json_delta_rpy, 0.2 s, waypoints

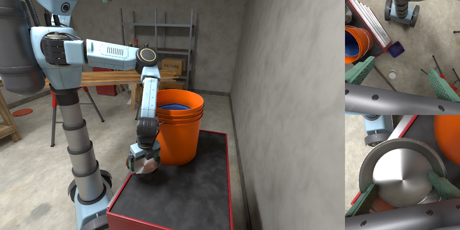R 231 -488 96, -2 19 -98, 99 11 0, 106. L 290 80 759, 0 0 -100, 0 100 0, 110. Camera 26 -1038 628, 47 76 -45, 86 -52 3

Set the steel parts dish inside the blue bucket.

{"right": {"position": {"x": -7.8, "y": -3.9, "z": 41.0}, "rotation": {"roll": 0.4, "pitch": 0.3, "yaw": 18.5}, "grip": 1.00}, "left": {"position": {"x": -0.2, "y": 0.3, "z": 0.0}}}
